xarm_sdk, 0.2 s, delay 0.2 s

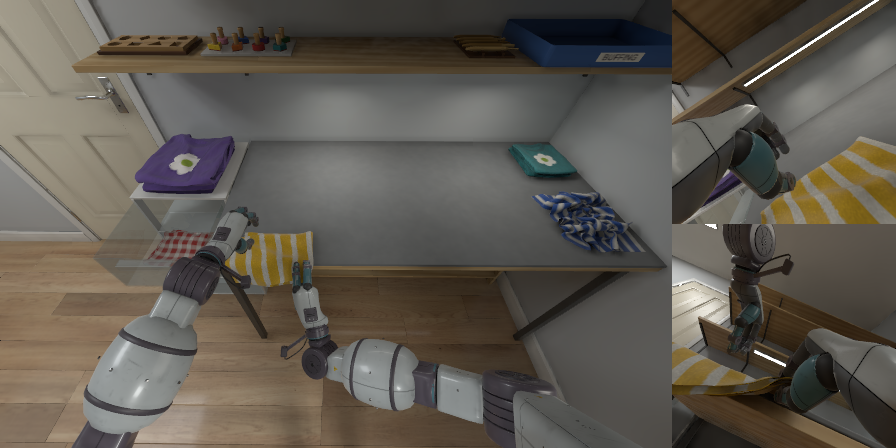R 585 108 811, 98 20 -7, 7 1 100, 0, tips 22 44 154, 30 64 155, 3 63 155. L 659 250 891, 59 -8 -80, -80 8 -59, 34, tips 21 -31 153, 30 -85 155, 6 -86 155. Base. Head 0 49. Camera 163 0 1492, 66 0 -75, 0 -100 0
right.set_servo_cartesian([584.7, 107.6, 811.3, 94.2, -0.2, 101.8])
right.set_gripper_position(0)
right.move_thumb(21.8, 43.7, 153.8)
right.move_index(29.9, 63.7, 155.2)
right.move_middle(2.6, 62.9, 155.5)
left.set_servo_cartesian([658.9, 250.5, 891.1, -143.5, -0.9, -96.1])
left.set_gripper_position(246)
left.move_thumb(21.2, -30.6, 153.4)
left.move_index(29.9, -85.3, 154.7)
left.move_middle(5.8, -85.7, 154.8)
base.move(0.0, 0.0, 0.0)
head.move(0.0, 48.7)

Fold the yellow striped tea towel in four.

right.set_servo_cartesian([584.8, 107.3, 811.0, 94.3, -0.3, 101.9])
right.set_gripper_position(4)
right.move_thumb(26.6, 83.5, 135.7)
right.move_index(28.0, 35.4, 141.1)
right.move_middle(6.5, 49.3, 147.3)
left.set_servo_cartesian([671.0, 201.6, 879.6, -157.9, -0.8, -96.3])
left.move_thumb(21.4, -31.0, 153.4)
left.move_index(29.9, -84.6, 154.7)
left.move_middle(5.8, -85.0, 154.8)
base.move(0.1, 0.0, 0.0)
head.move(0.0, 48.6)
